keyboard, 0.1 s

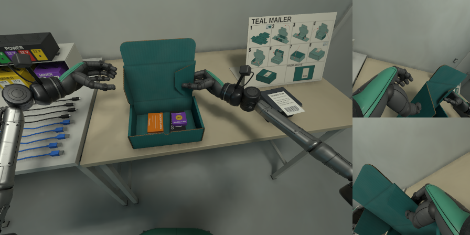R 31 349 456, -99 16 -3, -4 -6 100, 2, tips 15 34 123, 21 51 124, 5 51 124, -13 51 121, -28 51 109. L -203 298 412, 91 36 19, 15 13 -98, 58, tips 15 -10 124, 21 -83 125, 4 -83 125, -13 -84 122, -28 -85 109. Base. Head 0 42. Camera 1279, 0 77 64, 100 0 0

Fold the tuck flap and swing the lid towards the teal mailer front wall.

R> x2 L> a1 r19 i1 q1 j4 x1
